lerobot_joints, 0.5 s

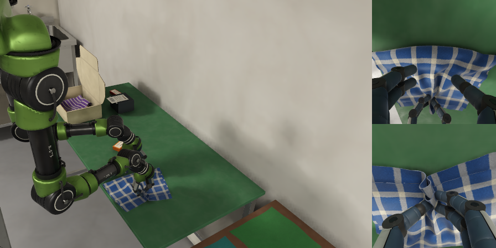R joints -20 -5 91 -17 -48 -143, 477 -85 27, 2 12 -99, -99 12 0, 0, tips 0 -8 145, 12 9 145, -12 7 147. L joints -24 -1 95 -7 -54 -158, 491 31 75, -1 -12 -99, 99 -12 0, 55, tips 0 37 146, 12 -36 147, -12 -36 146. Torso joints 795. Base. Camera -82 -1055 1071, 53 67 -52, 81 -57 9
{"right_j1.pos": -20.2, "right_j2.pos": -5.3, "right_j3.pos": 91.3, "right_j4.pos": -16.7, "right_j5.pos": -47.9, "right_j6.pos": -143.4, "right_grip.pos": 0, "right_thumb_x.pos": 0.0, "right_thumb_y.pos": -8.1, "right_thumb_z.pos": 144.9, "right_index_x.pos": 11.5, "right_index_y.pos": 9.0, "right_index_z.pos": 145.3, "right_middle_x.pos": -11.5, "right_middle_y.pos": 6.6, "right_middle_z.pos": 147.1, "left_j1.pos": -24.2, "left_j2.pos": -1.1, "left_j3.pos": 95.0, "left_j4.pos": -7.3, "left_j5.pos": -53.8, "left_j6.pos": -157.9, "left_grip.pos": 44, "left_thumb_x.pos": 0.0, "left_thumb_y.pos": 36.6, "left_thumb_z.pos": 145.6, "left_index_x.pos": 11.5, "left_index_y.pos": -35.5, "left_index_z.pos": 146.8, "left_middle_x.pos": -11.5, "left_middle_y.pos": -35.6, "left_middle_z.pos": 146.3, "t1.pos": 794.8, "forward.pos": 0.0, "left.pos": 0.0, "turn_left.pos": 0.0}

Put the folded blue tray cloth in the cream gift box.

{"right_j1.pos": -20.2, "right_j2.pos": -5.3, "right_j3.pos": 91.1, "right_j4.pos": -16.8, "right_j5.pos": -47.9, "right_j6.pos": -143.4, "right_grip.pos": 0, "right_thumb_x.pos": 0.0, "right_thumb_y.pos": 20.3, "right_thumb_z.pos": 127.1, "right_index_x.pos": 11.5, "right_index_y.pos": -10.9, "right_index_z.pos": 135.5, "right_middle_x.pos": -11.5, "right_middle_y.pos": -18.0, "right_middle_z.pos": 133.6, "left_j1.pos": -25.5, "left_j2.pos": -0.3, "left_j3.pos": 92.2, "left_j4.pos": -10.7, "left_j5.pos": -52.7, "left_j6.pos": -155.9, "left_grip.pos": 44, "left_thumb_x.pos": 0.0, "left_thumb_y.pos": 37.0, "left_thumb_z.pos": 145.2, "left_index_x.pos": 11.5, "left_index_y.pos": -35.6, "left_index_z.pos": 146.6, "left_middle_x.pos": -11.5, "left_middle_y.pos": -35.8, "left_middle_z.pos": 146.0, "t1.pos": 794.7, "forward.pos": 0.0, "left.pos": 0.1, "turn_left.pos": 0.0}
